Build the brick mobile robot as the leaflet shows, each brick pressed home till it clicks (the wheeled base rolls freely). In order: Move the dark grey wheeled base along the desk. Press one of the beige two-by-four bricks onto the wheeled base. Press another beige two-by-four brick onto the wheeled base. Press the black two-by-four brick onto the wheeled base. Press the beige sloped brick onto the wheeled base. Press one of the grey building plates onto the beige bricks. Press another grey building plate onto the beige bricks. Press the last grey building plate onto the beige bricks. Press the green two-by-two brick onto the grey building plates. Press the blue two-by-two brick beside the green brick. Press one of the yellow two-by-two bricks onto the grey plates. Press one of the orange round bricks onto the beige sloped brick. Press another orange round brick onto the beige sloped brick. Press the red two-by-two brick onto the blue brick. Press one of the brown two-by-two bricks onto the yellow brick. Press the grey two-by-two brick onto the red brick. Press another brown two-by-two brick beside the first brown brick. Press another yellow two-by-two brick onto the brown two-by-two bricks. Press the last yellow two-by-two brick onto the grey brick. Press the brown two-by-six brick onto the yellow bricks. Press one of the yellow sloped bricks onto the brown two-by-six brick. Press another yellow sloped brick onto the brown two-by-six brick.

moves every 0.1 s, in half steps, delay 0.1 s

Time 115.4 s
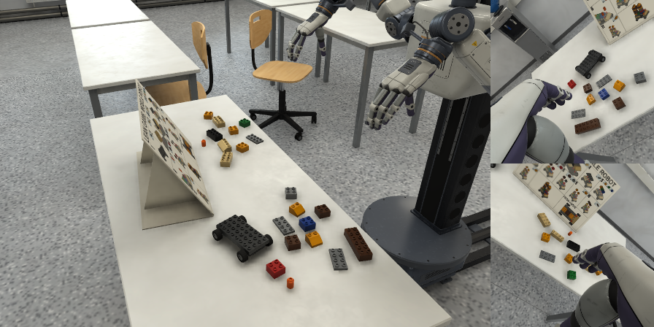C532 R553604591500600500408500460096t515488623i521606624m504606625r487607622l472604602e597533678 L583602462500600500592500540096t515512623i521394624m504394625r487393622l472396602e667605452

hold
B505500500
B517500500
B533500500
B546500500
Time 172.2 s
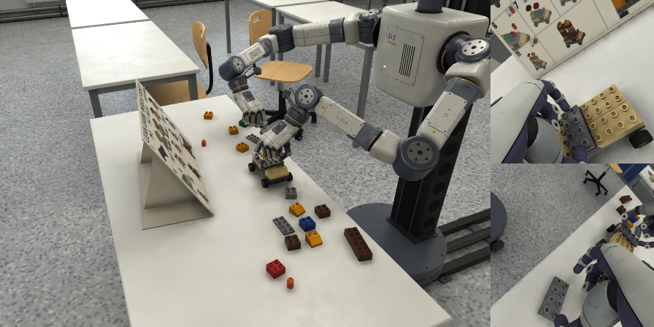C532 R505662568500600500562500421042t515508619i515587621m506543574r490540566l479539559e534605650 L517659506500600504592498539036t516488612i516419612m506455563r490457556l478458551e606635469

hold
Rt500499500
hold
hold
R500512500 L500510500
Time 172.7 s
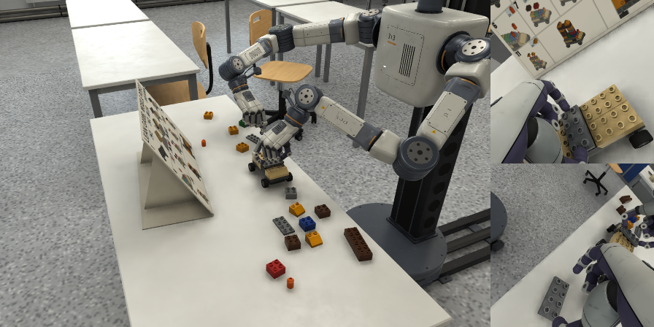C532 R505662569500600500562500421044t515506620i515587621m506543574r490540566l479539559e534605650 L517659506500600504592498539036t516488612i516419612m506455563r490457556l478458551e606635469

R498524499 L500516500
R499536497 L500526500
R497538497 L501536498
R497534497 L501542498
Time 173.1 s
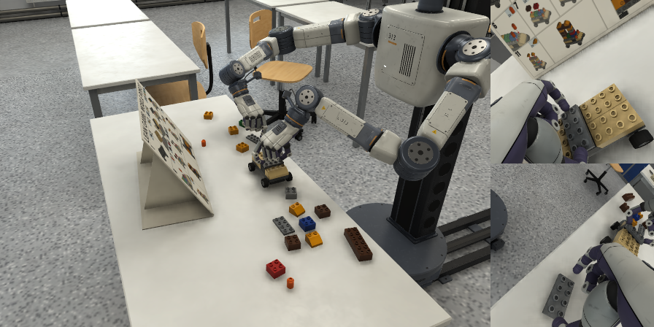C532 R505667568500600500562500421044t515506620i515587621m506543574r490540566l479539559e534607650 L517659506499600504592500539036t516488612i516419611m506455563r490457556l478458551e606636469

R498526499 L501544498
R496516499
hold
R495504496
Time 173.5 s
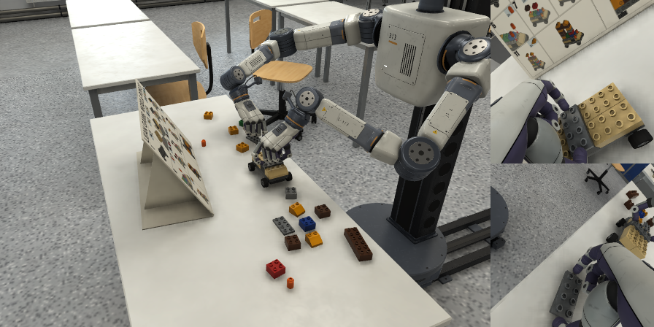C532 R505671569499600500562500421044t515506620i515587621m506543574r490540566l479539559e534609649 L517660507498600504592500538036t516488610i516419610m506455563r490457556l478458551e607636469

Lt500480498m500500499
hold
hold
hold
R495504496501498498500
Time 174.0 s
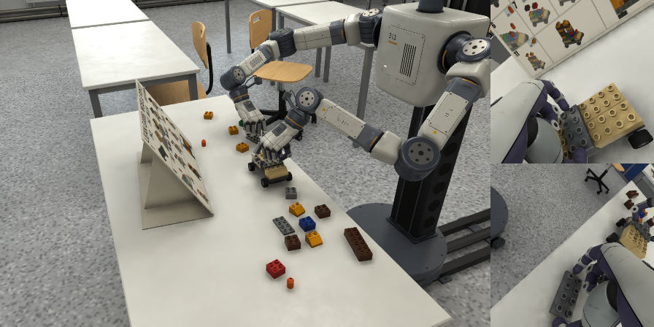C532 R505671569499600500562500421044t515506620i515587621m506543574r490540566l479539559e534609649 L517660507498600504592500539037t516489610i516419610m506455562r490457556l478458551e607636469

R491506495
hold
hold
Rt499500500
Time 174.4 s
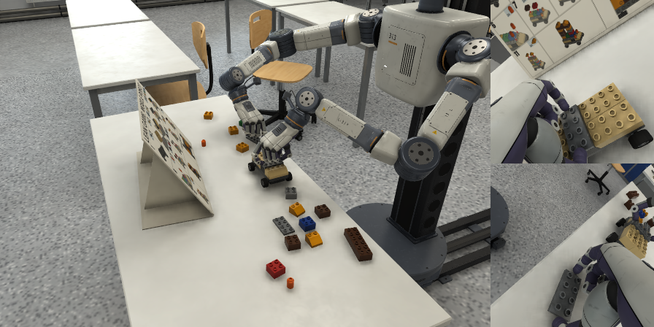C532 R505671568500600500562500422044t515506620i515587621m506543574r490540566l479539559e534610648 L517660507498600504592500539037t516489610i516419610m506455562r490457556l478458551e607636469

hold
hold
R494510498t500504495i500495492 L501522498499500497500
R494514498t501506492 L500506500500500500500t500484499i501515497
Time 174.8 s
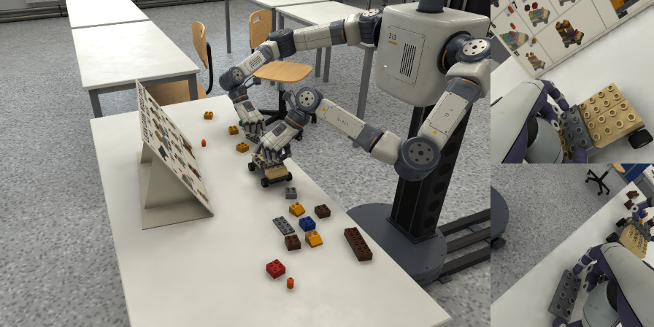C532 R505671568500600500562500422043t515506620i515587621m506543574r490540566l479539559e534610648 L517660507499600504592500539037t516489610i516419610m506455562r490457556l478458551e607636469

R497514497t500506492i500496492 L499502502t500495500i500505500
Rt500505499i500498501 L500502500t500501501i500499501
Rt500503504i501495503m500500498r500500498l500501499 L500500500t499503504i500496505
R500500500t500505502i501493498m500500497l500501498 L500498500t499506508i501497507
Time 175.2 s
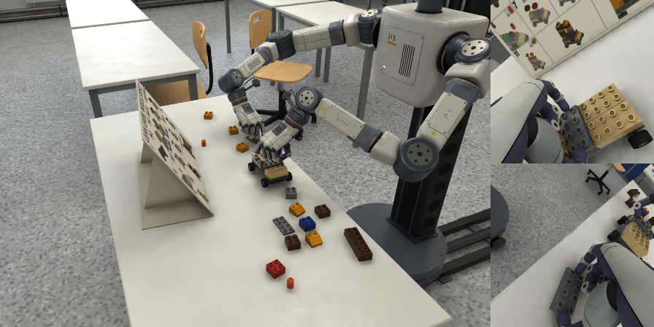C532 R504673568500600500562500422038t515511613i515583614m506543574r490540566l479539559e534610648 L517660507499600504592500539037t516489611i516418612m506455562r490457556l478458551e606636469

R500502500t500506498i501492496r500500497 L500484500t500509512i500491514m500501505r500502503l501502503
R498502499i500494497m500500498 L499468497500498500500t501502507i500499506m500502512r500503510l501503508
R499496502e497490501 L500462487500490500500t501494496i500501500m500501511
R500488500 L503470472500476500500t500491489i499500500r500501506
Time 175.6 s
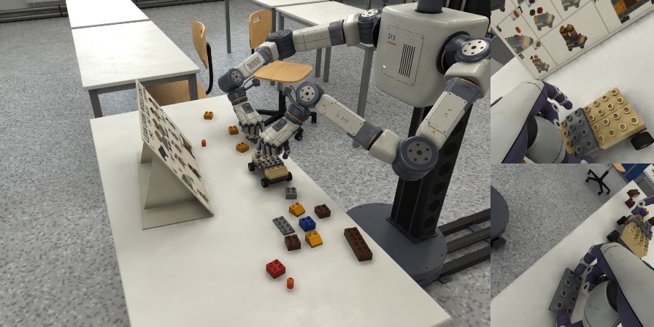C532 R504672568500600500562500422035t515512613i515581613m506543571r490540563l478540557e534610648 L517656506499600504592500540046t516495622i515413624m506457571r490459563l478461557e606635469

R500476500 L506482443498454499500t499495490e496488494
R499464496500504500500t501506499i501495499m500500499r500501499l501500499 L509494421498436499500t499498494i499500500e495490496
R503460484500518500500 L511500403498422499500t500497502i501510496m500500499r500500499e493492502
R507462466500534500500t500508499i501493498m500500498r500501498l500500498 L510506398499416497500t500493503i501514496m500500498r500500498l501500499e489494509
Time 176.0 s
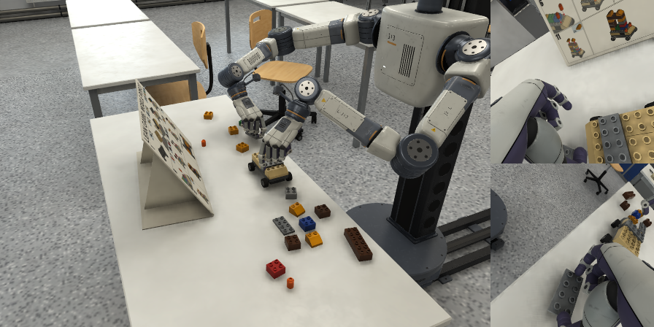C532 R504666567500600500560500420035t515512613i515580613m506543570r490541562l479540557e533607648 L518652493497600503572500570038t515487611i514412623m506456574r490460566l478461559e604633468

R509466446500554500500 L509510396499414497500t500497504i501507498r500500499e481492513
R512468430500568500500t500510499i501492498 L509516394497412497500t500503504i500497500m500500501l501500500e479490514
R514470425500574500500 L509518400497418497500t500510505i500490501r500500501l500500501e477486513
R515472423498574499500t500511498i501490497m500501499r499500499l500501499 L509520408499424497500e477458493
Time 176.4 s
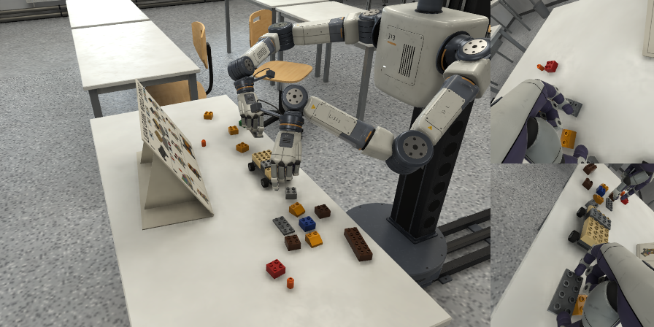C532 R506659555500600501523501403035t515512613i515580612m506543569r490541561l478540555e533603650 L520654471498600500517500598033t515486617i515419621m506456573r490460565l479461559e602632470

R516476425497572501500t500512498i501489497m501501498 L509520419499434497500r500500501e478444482
R515478429499568502500e486480464 L508516431499446497500t499502501e480452489
R515480429500568500500t501514498i502487497r500500499l501500499e489514450 L507518446501456498500e482472503
R515482423500576500500e489536429 L503522459500466500500
